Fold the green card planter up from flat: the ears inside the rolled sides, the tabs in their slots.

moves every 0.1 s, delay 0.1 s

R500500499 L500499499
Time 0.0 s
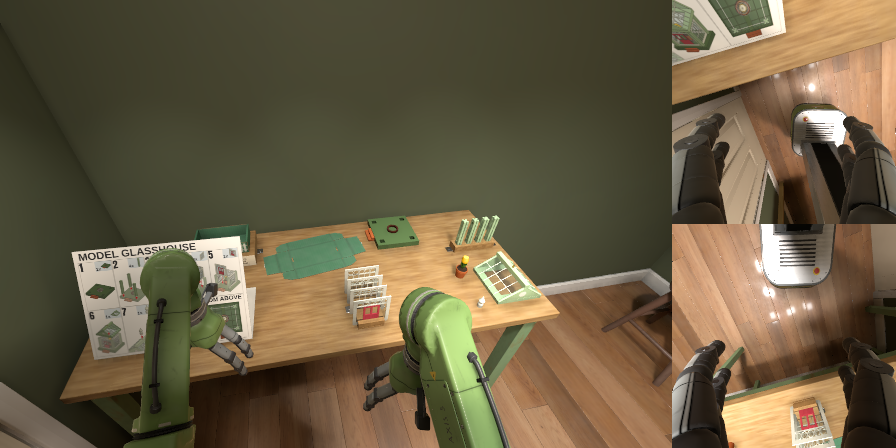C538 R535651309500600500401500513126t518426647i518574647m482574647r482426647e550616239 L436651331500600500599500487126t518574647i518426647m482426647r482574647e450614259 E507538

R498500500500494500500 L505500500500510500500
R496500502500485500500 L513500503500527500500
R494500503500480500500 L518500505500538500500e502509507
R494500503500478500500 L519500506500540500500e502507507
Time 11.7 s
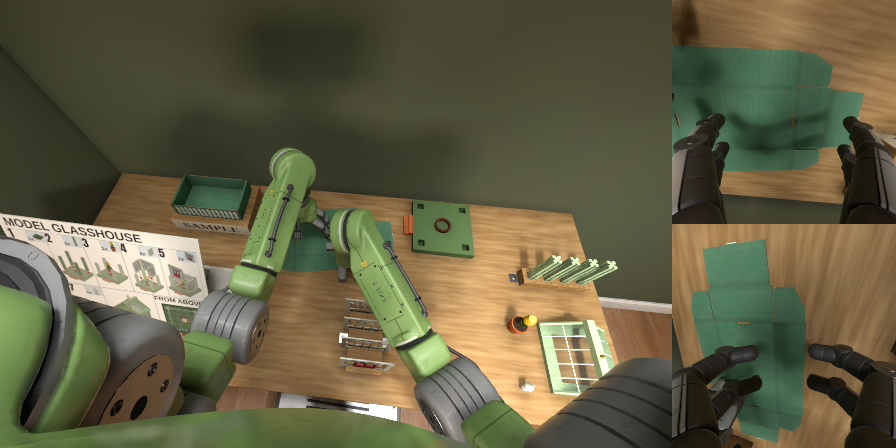C560 R509682331499597524503524403048t518468630i518532631m482532631r482468631e545629248 L477681350496600500400496496126t518574647i518426647m482426647r482574647e460623275 E508560

R500519501 L501522500
R500516499e500511500 L500514499e500502500
R500511500 L499513497
R500506500 L500512497m500502501
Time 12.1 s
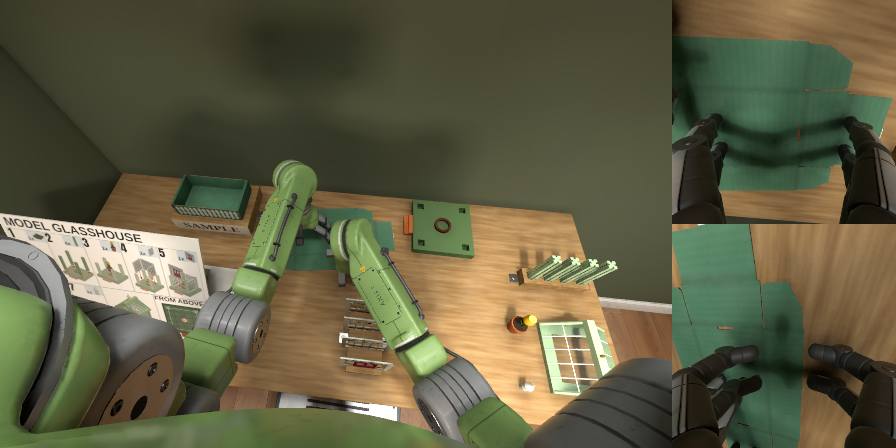C560 R509690332499597524503524403048t518468630i518532631m482532631r482468631e545631249 L478689351499600501400499497126t518574647i518424646m482424646r482574647e460624276 E508560

R501503501 Li500503501m500503501
R501503501
Li500503502
Li500504502m500503501
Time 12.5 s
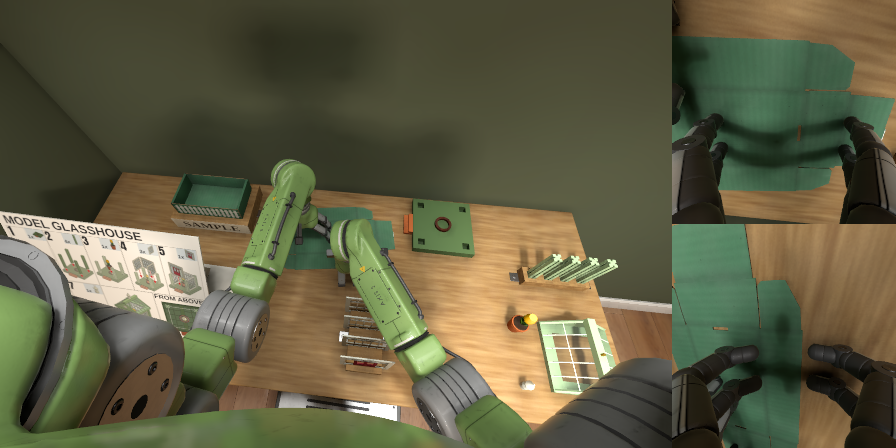C560 R509691332499597524503524403047t518468630i518531630m482531630r482468631e545632250 L478688352499600501400499497126t518575646i518424645m482425646r482575646e460624277 E508560

R501501505 Lm500504502
R501500508i500502502m500501502 Lt500498501i500504502r500499501
R500500510501501500500m500501502 Lr500498501
R500500509m500501501 Li500505502m500504502
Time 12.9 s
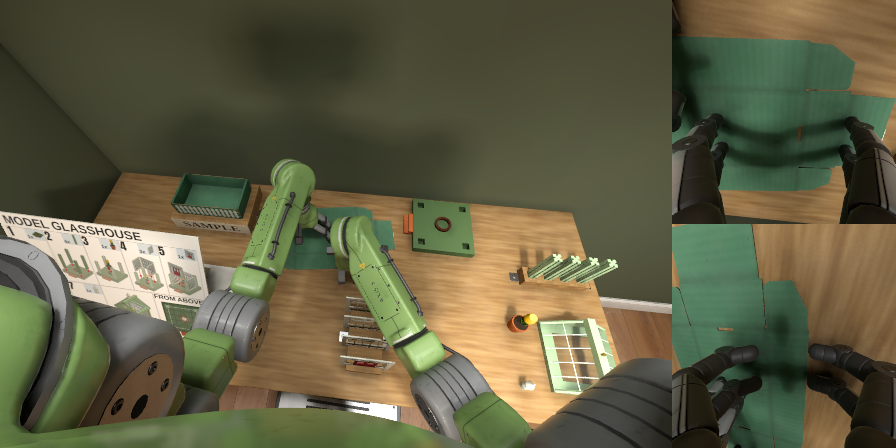C560 R509690334499597524503524403048t518468630i518532631m482532631r482468631e545632251 L478688351500600501400500497126t519575646i518425646m482425646r482575646e460624277 E508560

R500499506507500500500i500500501 Li500505502
R500498503514500500500
R501496501515500501500i500496500m500496500 Lm500504502
R501494502513500501500 Li500505503r500497501
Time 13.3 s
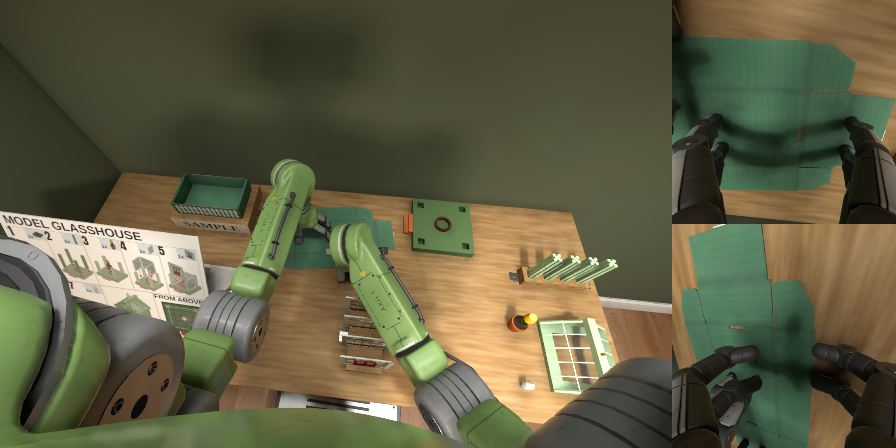C560 R509689336499594535502535406052t518468630i518536631m482536631r482468631e546632248 L478688352500600501400500497126t518575646i518425646m482425646r482575646e460624277 E508560

R500493503508500500500i500495499m500495499 Lt500497501
R500492504i500494499m500494499 Li500506503m500505502
R500489506m500493499
R500489507i500493498
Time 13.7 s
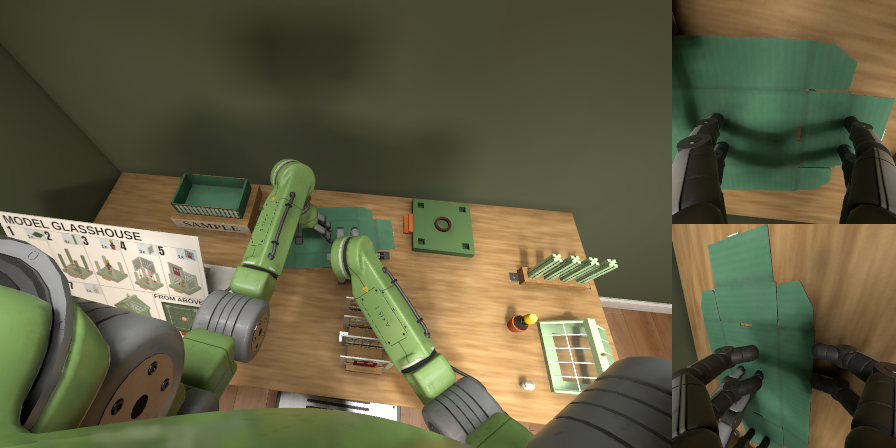C560 R509686335499590543502543410051t518468630i518535632m482536632r482468631e549633243 L478688352500600501400500497126t519574646i518425647m482425647r482574647e460624277 E508560

R499494501497500500500i500493498m500492498 L499512496
R499501494493500500500i500492498m500492498 Li500507502
R501509491490500500500i500499500m500499499
R501513494489500500500i500503500m500503500 Lr500497501
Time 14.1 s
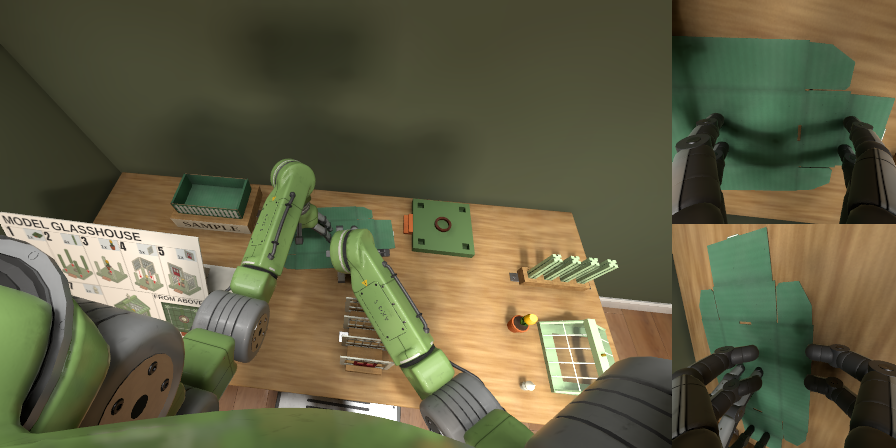C560 R508685334499593537502537407044t518468630i518528630m482528630r482468631e548632244 L478688351500600501400500496126t519574646i518425646m482425647r482574646e460624277 E508560

R500512500490500500500i500504501m500503501 L499512496i500508502
R500509504492500500500m500502501 Lt499497501m500506501
R500505507 Li500508503
R500501509
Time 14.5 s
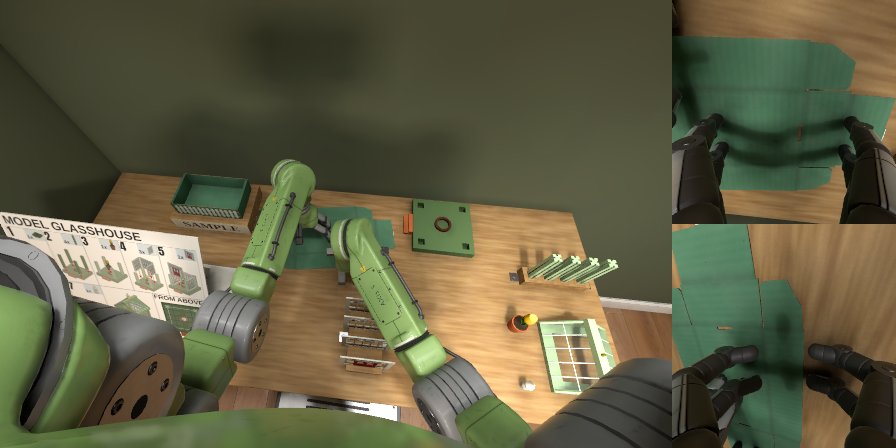C560 R509690333499597525502525403048t518468630i518532631m482531631r482468631e545632249 L478688351499600501400500496126t519575646i518425646m482425646r482574646e460624276 E508560

R500498507
R500495504 Li500509503
R500491504 Li500509504m500506503
R500488506i500498499m500498499
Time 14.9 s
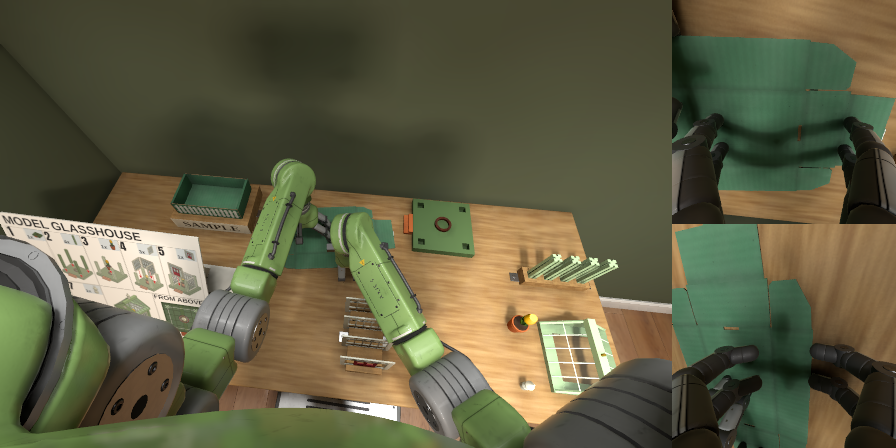C560 R509689335499597524503524403050t518468630i518534631m482534631r482468631e544631252 L478688352499600501400499496126t518574646i518425646m482425646r482574646e460624277 E508560

R500487509m500497499 Li500510504
R500487510m500499499
R500489513498500499500 Lt500496502m500507503
R500491515497500499500 Li500510504
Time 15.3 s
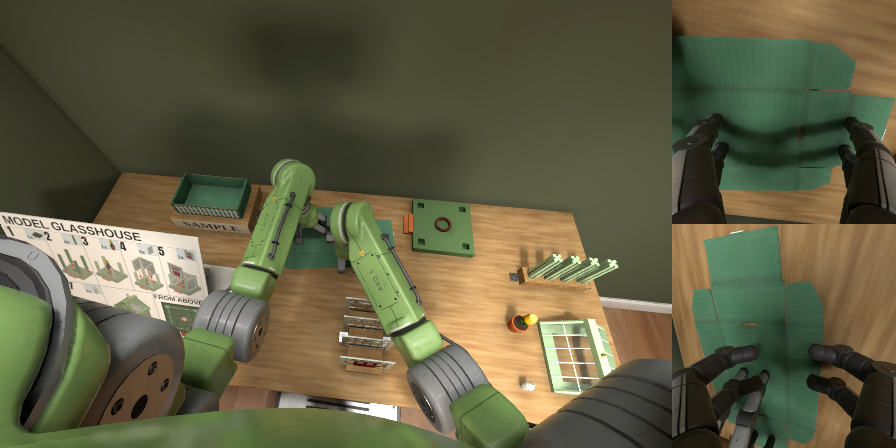C560 R509683339499597524502524403048t518468630i518532630m482532630r482468631e543630254 L478688351500600501400500496126t518574646i518425646m482426646r482574646e460624277 E508560

R499493517497500500500
R499497517496500500500 Li500510504
R500500517495500500500 Lr500496502
R500502516494500500500
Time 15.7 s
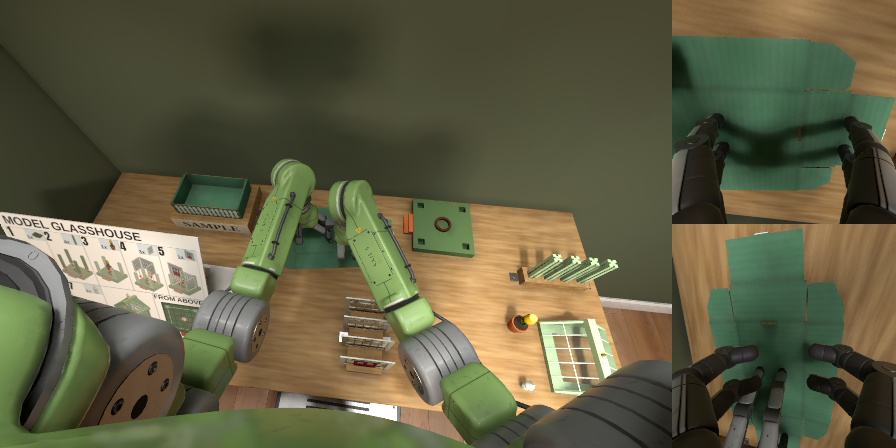C560 R508681346500598519503519402048t518468630i518532630m482532630r482468631e540627263 L478688351500600501400500496126t518574647i518425646m482426647r482574646e460624277 E508560

R500504512493500500500 Lt500496501i500511503
R500502510493500500500 Li500511504
R500492506
R500481503 Lr500496501
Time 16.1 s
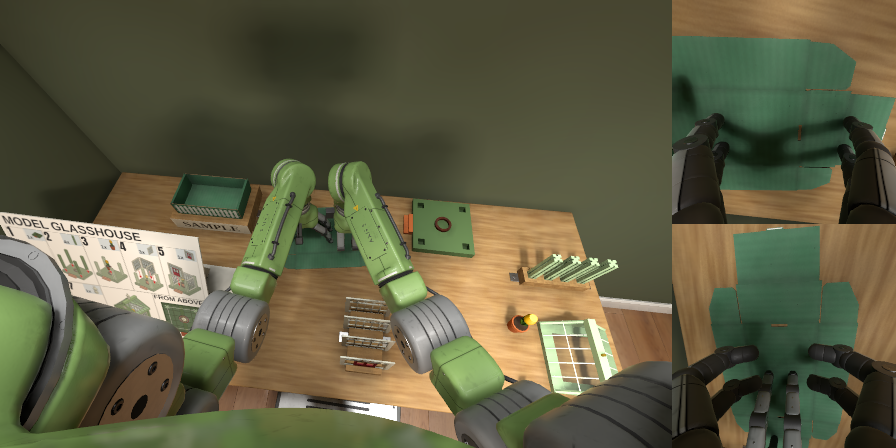C560 R508681350500600509503509400048t518468630i518532630m482532630r482468631e537623273 L478688351500600501400500497126t519574647i518425646m482426647r482574647e460624276 E508560

R500485501
Li500512504
Lt499496501r500497501
hold
hold
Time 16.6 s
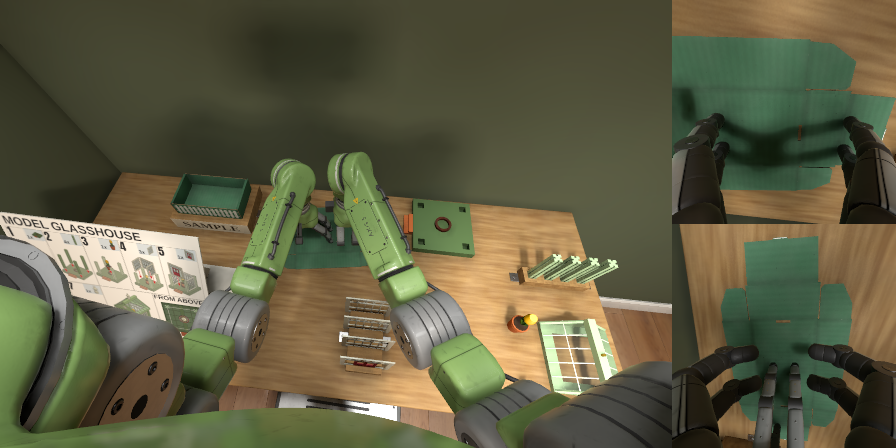C560 R508677351500600509503509400048t518468630i518532630m482532630r482468631e537621274 L478688351500600501400500497126t518574646i518425646m482426647r482574646e460624276 E508560

Li500512504
R500500501
R500501502 Lt500496502
hold
Li500513504
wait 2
R501502485503500500500e500499500 Le502507499
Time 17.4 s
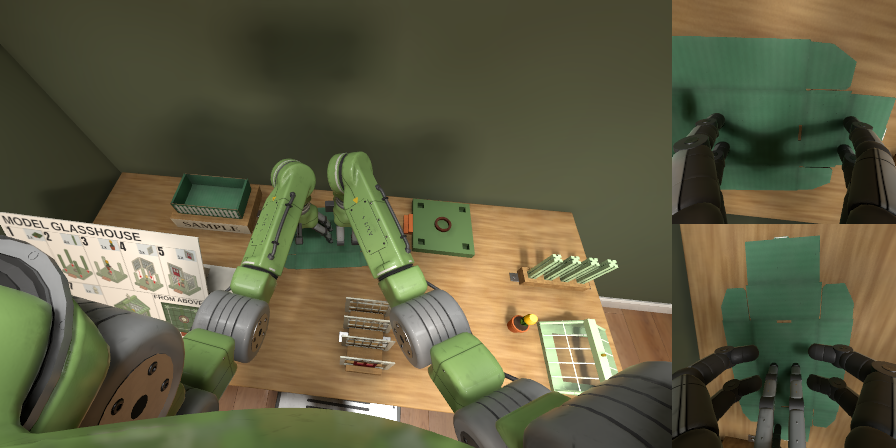C560 R508677351500600509503509400048t518468630i518532630m482532630r482468631e537621274 L478688351500600501400500497126t518574647i518426646m482426647r482574646e460624276 E508560

R501505469507500500500
R501509459511500501500
R502513458511500501500 Lm500506502
R501521471507500500500
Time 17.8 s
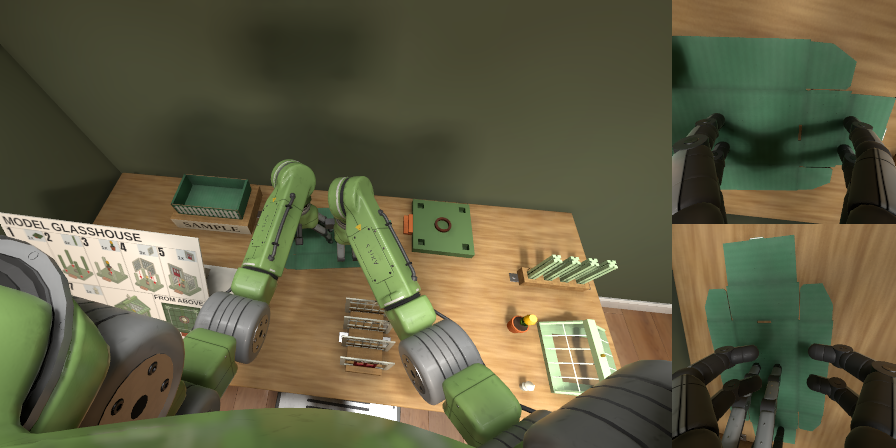C560 R508679340499598518503518402048t518468630i518532630m482532630r482468631e541626260 L478689351500600501400500497126t518574647i518426646m482426647r482574646e460625276 E508560

R500527487 Li500513504
R500525498
R500519501
R500511501
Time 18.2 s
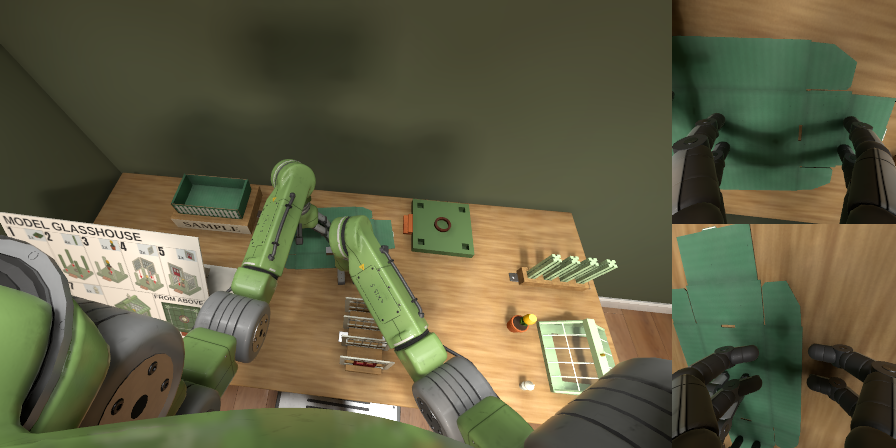C560 R508689333500597524503524403048t518468630i518532630m482532630r482468631e545630250 L478689352500600501400500496126t518574647i518426646m482426647r482574646e459625277 E508560

hold
Ri500501501m500501501
hold
hold
R500501503
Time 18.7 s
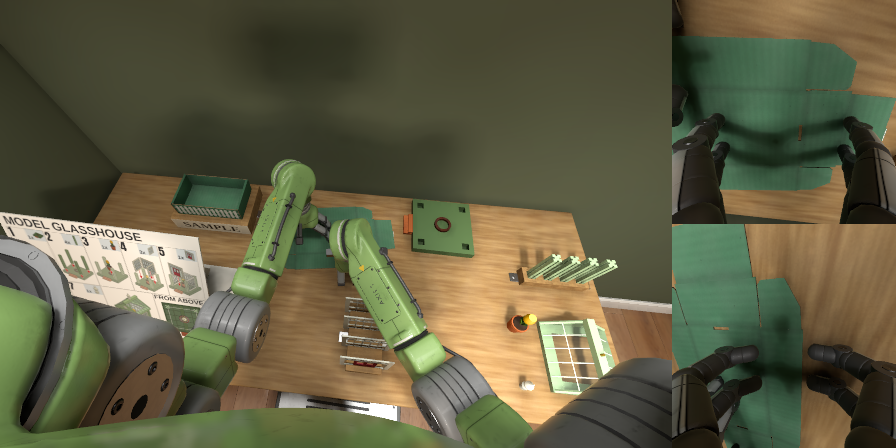C560 R508691333499597524503524403048t518468630i518531630m482532630r482468631e545631250 L478689352500600501400500496126t518574647i518426646m482426647r482574646e459625277 E508560

R500500507 Li500513505
R500501509i500501501m500501501 Lm500505502
R500501509i500501501
R500501506m500500501
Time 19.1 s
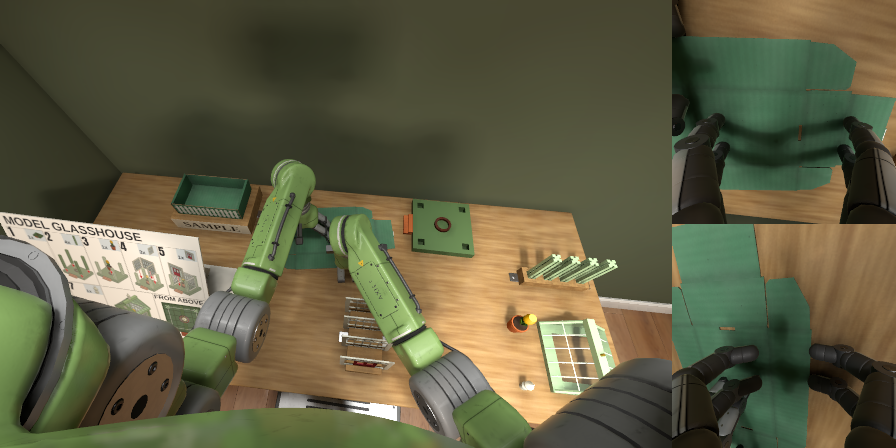C560 R508691335499597524503524403050t518468630i518533631m482534630r482468631e544631252 L478689352500600501400500496126t518574647i518426647m482426647r482574647e460625277 E508560

Rm500498501 Lr500498502
Ri500497501m500497501
Rm500496500
R500502503502500500500i500496500m500495500
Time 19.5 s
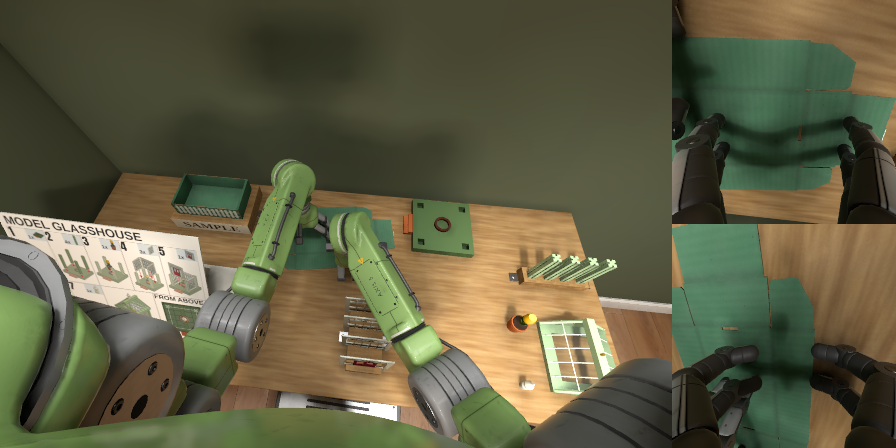C560 R508690336499597524503524403051t518468630i518535631m482535631r482468631e544630253 L478688352500600501400500496126t518574647i518426647m482426647r482574647e459625277 E508560

R500501502508500500500
R500499502513500500500i500495500m500494500 Li500513504r500497500
R500496501515500501500
R500495502513500501500i500495500m500494500
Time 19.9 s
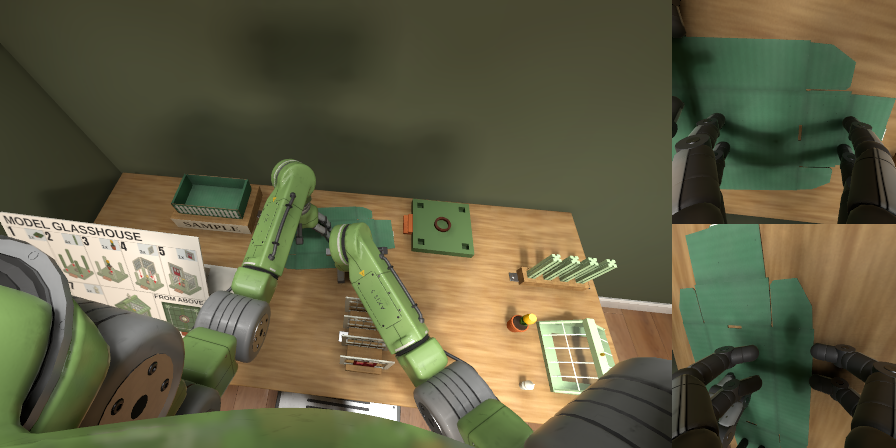C560 R508689336499594535503535406050t518468630i518534631m482534631r482468631e546632249 L478688352500600501400500496126t518574647i518426647m482426647r482574647e460625277 E508560

R500496503508500500500i500494499
R500497504504500500500m500493499 Lm500504501
hold
Ri500494498 Lr500498501
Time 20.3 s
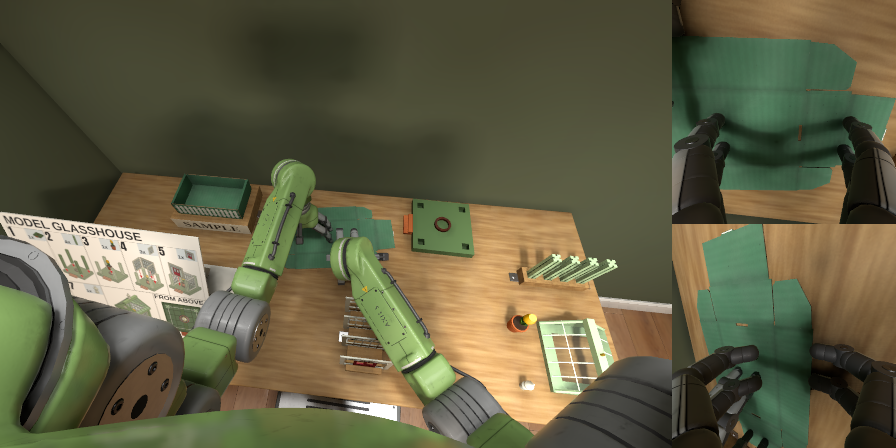C560 R508688335499590543502543410050t518468630i518533632m482534632r482468631e549633243 L478688352500600501400500496126t518574647i518426647m482426647r482574647e460625277 E508560

Rm500493498 Lt500497501i500514504m500504502
R500497505i500494498
R500494505i500494498m500493498
R500493506
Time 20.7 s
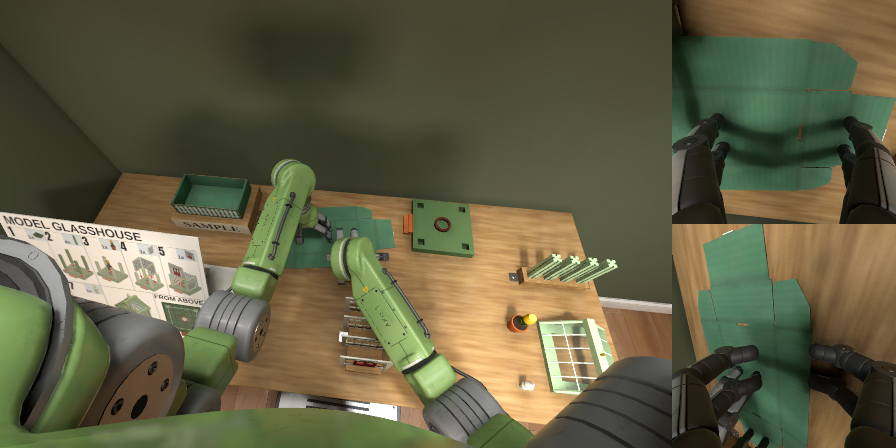C560 R508688335499590543502543410049t518468630i518532631m482533631r482468631e549633243 L478689352500600501400500496126t518574647i518426646m482426647r482574647e459625277 E508560

R499492507
R499491508
R499492508
R499495507
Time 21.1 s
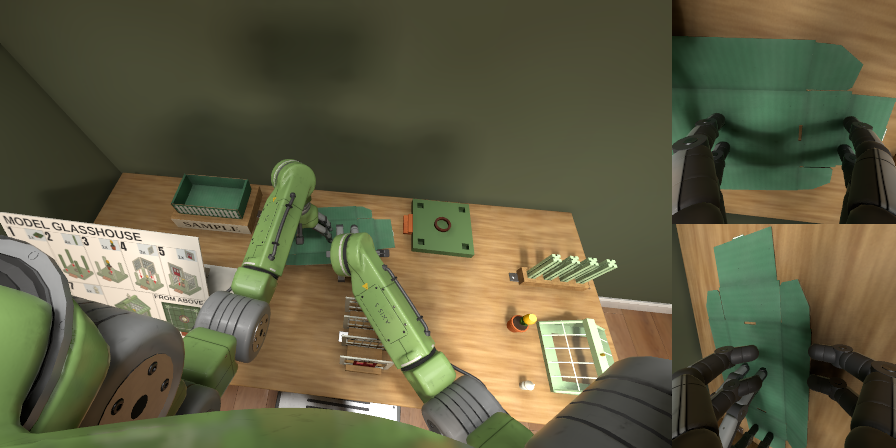C560 R508685336499590543502543410048t518468630i518532630m482532630r482468631e548632243 L478689352500600501400500496126t518574647i518426646m482426647r482574647e459625277 E508560

Lm500503501
Rm500494500
R500499505
R500498505i500496500
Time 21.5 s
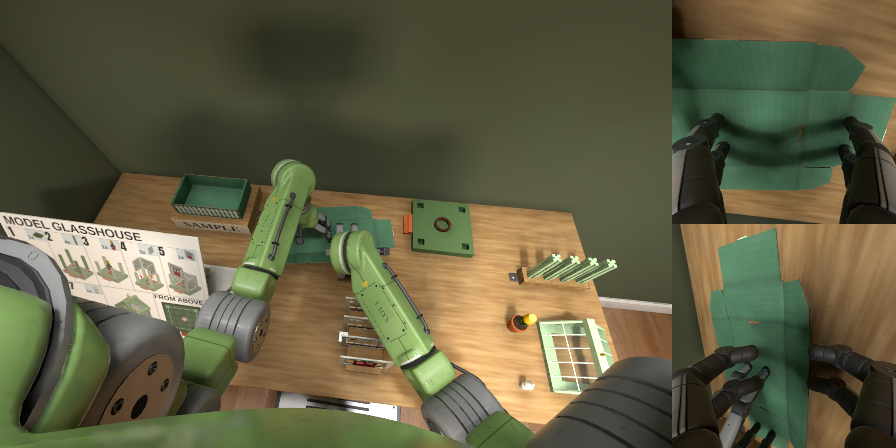C560 R508684337499590543503543410047t518468630i518531630m482532630r482468631e548632244 L478689352500600501400500496126t518574647i518426646m482426647r482574647e459625277 E508560

R500495509500500500500 Li500514505
R499493513498500500500i500497500m500495500
R499493517493501499500
R499496519489501499500
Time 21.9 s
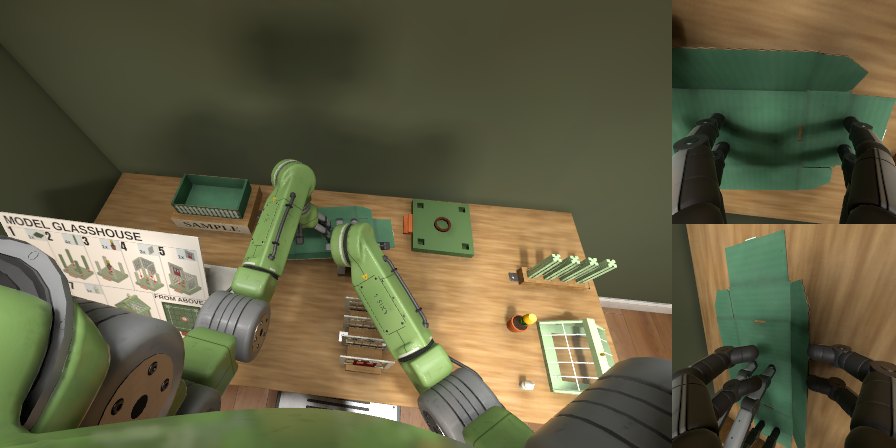C560 R508682339499591540503540409047t518468630i518530630m482531630r482468631e547631246 L478689352500600501400500496126t518574647i518426647m482426647r482574647e459625277 E508560

R499499520487500499500i500499501m500496501
R500503520487500500500m500498502
R500504519487500500500i500501501m500500502
R500504517488500499500i500502500m500501501 Lt500497501
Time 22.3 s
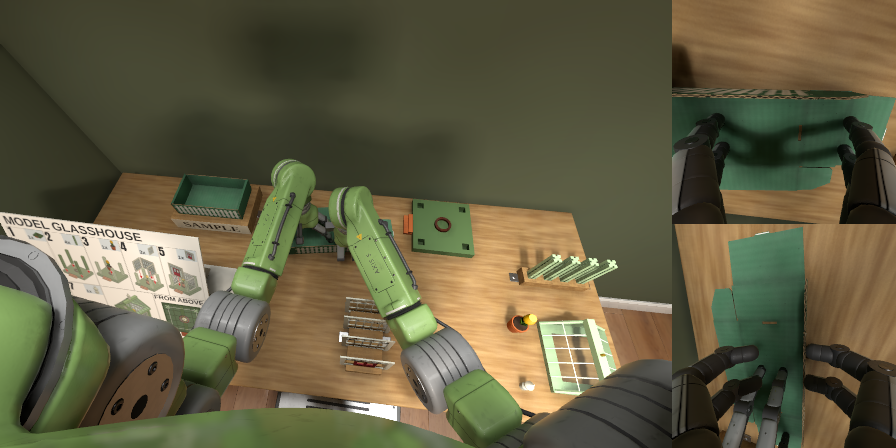C560 R508681346499598522503522403045t518468630i518529630m482529631r482468631e541627260 L478688352500600501400500496126t519574647i518426647m482426647r482574647e460625277 E508560

R499504514491500499500i500502500m500501501
R500502510493500500500i500502500
R500491506
R500481504m500499499
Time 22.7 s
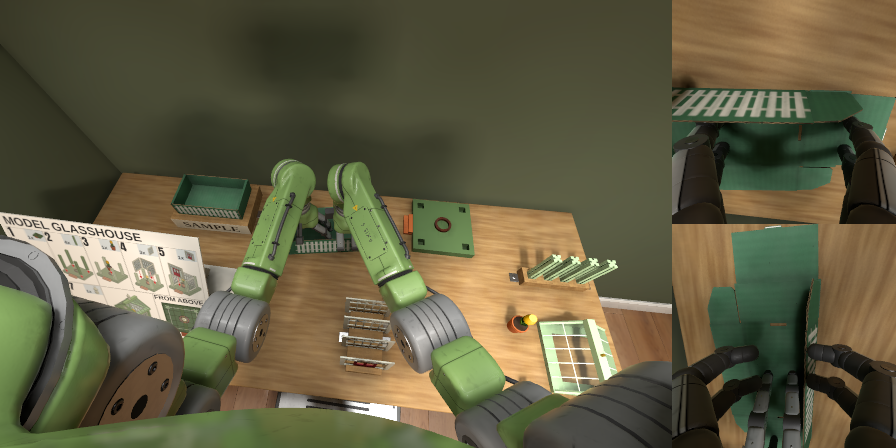C560 R508682350500600509503509400047t518468630i518531631m482532632r482468631e537622273 L478689351500600501400500496126t519574647i518426646m482426647r482574647e460625277 E508560

R500484502m500499499
Rm500501499
hold
Li500515505
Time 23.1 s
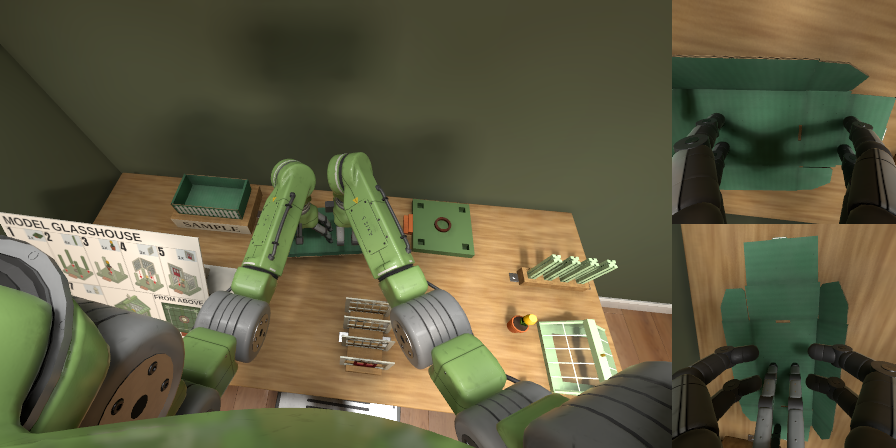C560 R508677351500600509503509400048t518468630i518531631m482531631r482468631e537620274 L478689352500600501400500496126t519574647i518426647m482426647r482574647e460625277 E508560

Lm500503502
R500500502499500500500
R500502507497500500500 L499509496499500503500
R499504513494500500500 L499507496499501502500m500503501
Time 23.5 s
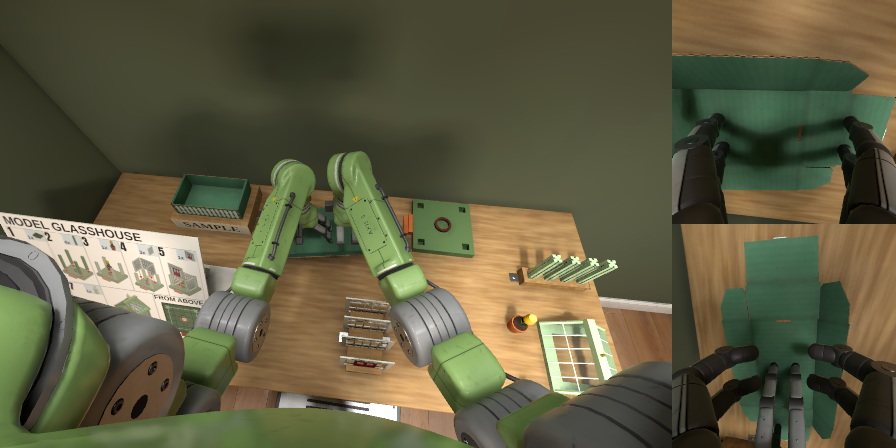C560 R508677352500600508503508400048t518468630i518531631m482532631r482468631e537620275 L478688352500600501400500496126t519574647i518426647m482426647r482574647e460625277 E508560

R498505511493501500500 L497506493
R498505506493502500500 L496506487499502502500m500502500
R497505499493503499500 L494507481499504502500i500513504
R496503496493503500500 L493507477499505502500t500498501
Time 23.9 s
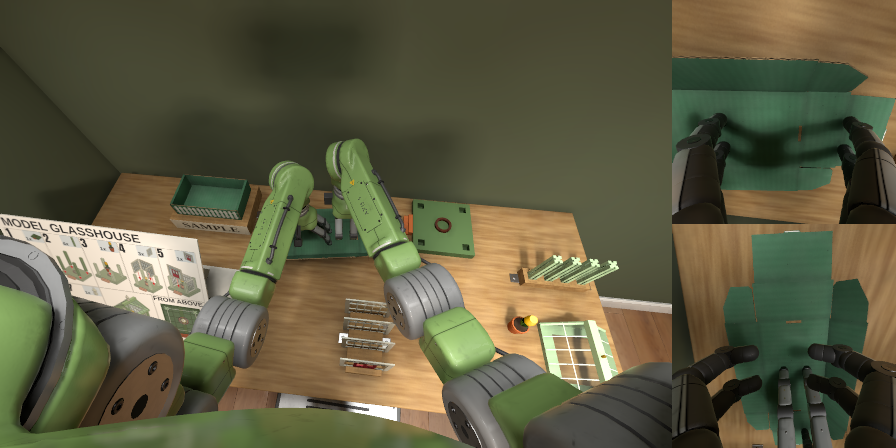C560 R507680354500600497501497400048t518468630i518531631m482532631r482468631e534616282 L478688348500600501400500498126t518574647i518428647m482427647r482574647e459625273 E508560

R496503494493503500500 L492507475499504502500m500501501
R497504494493504500500 L492507475499504502500i500512503
R497505495493504500500 L492507476499504503500i500511503m500501500
R498505497493503501500 L493507478499504503500
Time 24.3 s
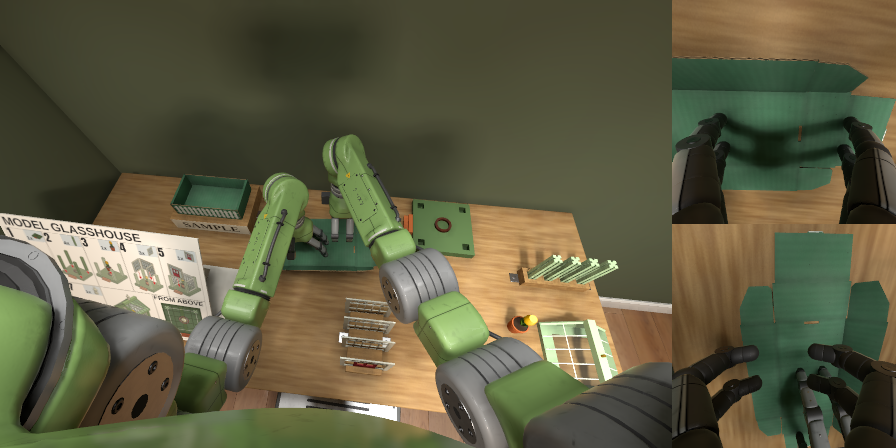C560 R506681352500599486495486401048t518468630i518531631m482532631r482468631e532613288 L475688341500600501400500503126t518574647i518428647m482427647r482574647e457627266 E508560

R499505499493503501500 L494507480499504502500i500511503r500498500
R500504501493502500500 L494507483499504502500i500511503
R500502501496501500500 L496507488t500499500i500510503
L497506492m500501501
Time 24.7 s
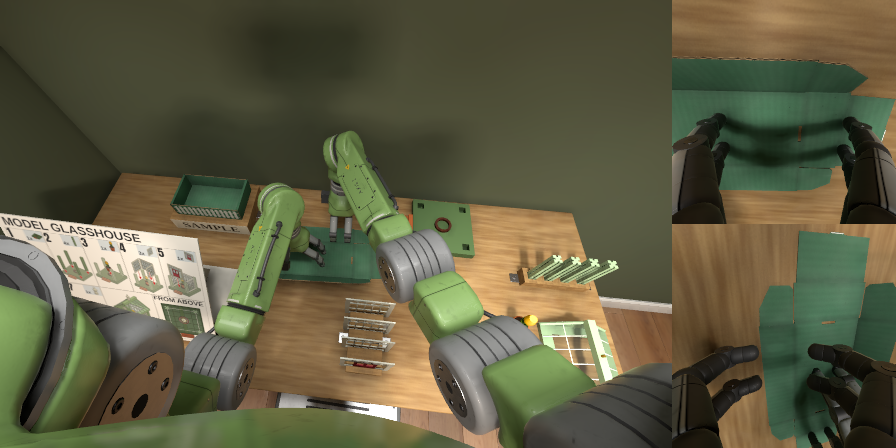C560 R505683352498597476492476403048t518468630i518531631m482532631r482468631e531609295 L473688335500600501400500508126t518574647i518427647m482426646r482573646e455627259 E508560

Lr500499501
Lt501499501i500510504m500501501
hold
Li500509504
R500499498
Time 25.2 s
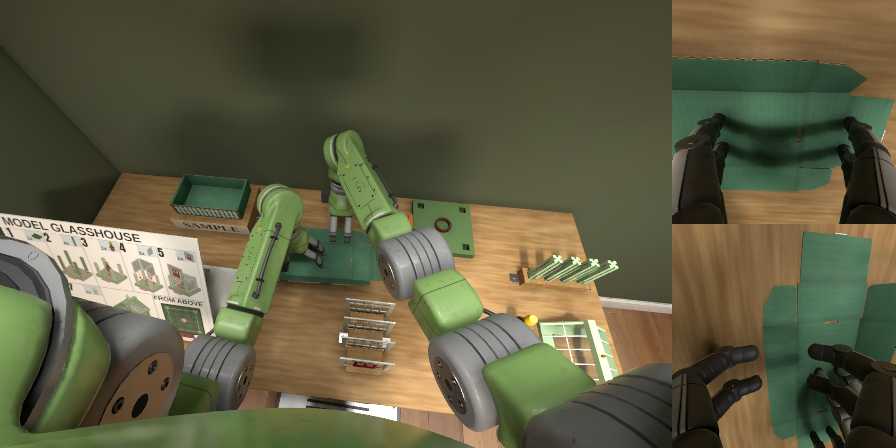C560 R505684352498597476492476403048t518468630i518531631m482532631r482468631e531608295 L473688334500600501400500508126t518574647i518427647m482426647r482573647e455627259 E508560

Lt501499500i500509503m500501500
L499507495r500500501
Lt501500500i500508503r500500501
Li500508502r500499500
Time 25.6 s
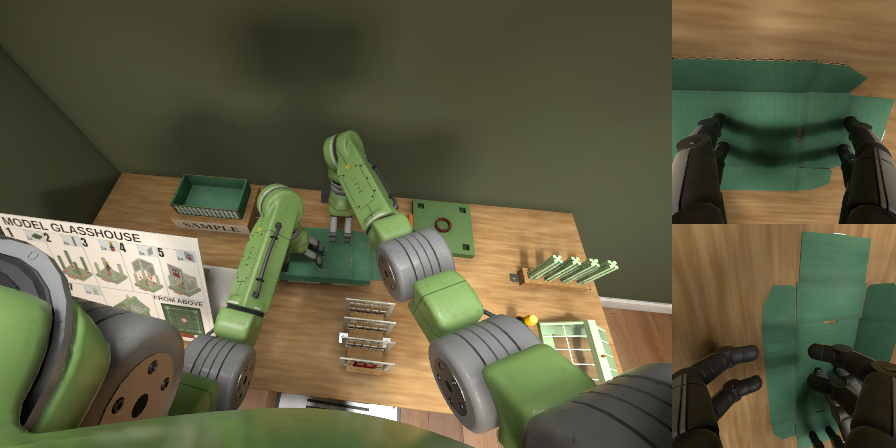C560 R505683352498597476492476403048t518468630i518531631m482532631r482468631e531608295 L473688334500600501400500508126t518574647i518427647m482426647r482574647e455627259 E508560

Lr500499499
R500505499 L499508496499500503500i500507502
R500514499 L500510498499500504500
R500518499 L500511498500500504500
R501516500 L500511498500500504500i500507503r500500501
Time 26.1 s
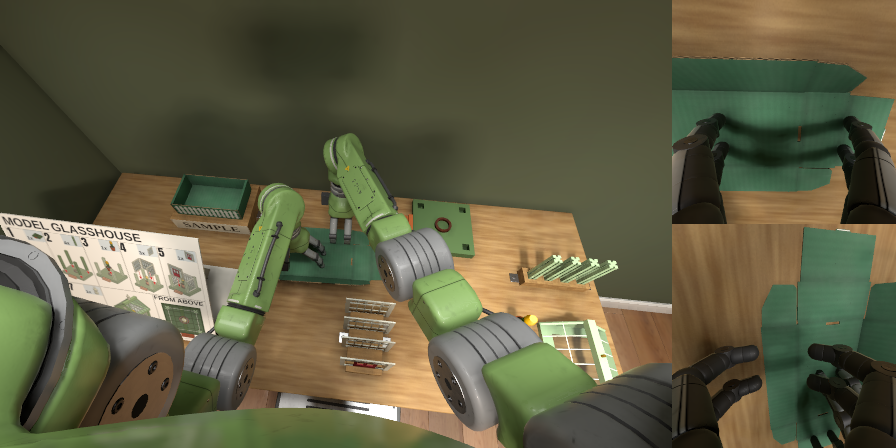C560 R505686352498597476492476403048t518468630i518531631m482532631r482468631e531609296 L474688335500600500400500508126t519574647i518427647m482426646r482573646e455627260 E508560

R501510500
R501505500
L500511497t499500500
Li500507503
